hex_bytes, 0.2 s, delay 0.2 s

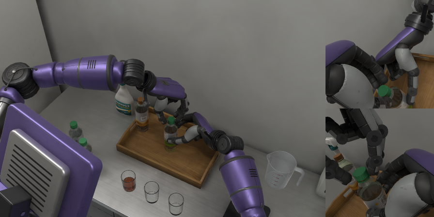R 41 1369 1166, -81 57 13, 16 0 99, 54, tips 26 42 218, 41 121 219, 11 122 219, -17 75 98, -39 73 89. L 31 1259 1167, 0 100 0, -92 0 -40, 38, tips 27 -50 218, 41 -114 220, 11 -114 219, -17 -70 115, -37 -68 105. Camera 1491, 0 72 70, 100 0 0

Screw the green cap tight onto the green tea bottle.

800800800800800800C4A8008008008008008008008008008008008008008008008027FA7FF7F27FB490C52800800800800800800800800800800800800800800800
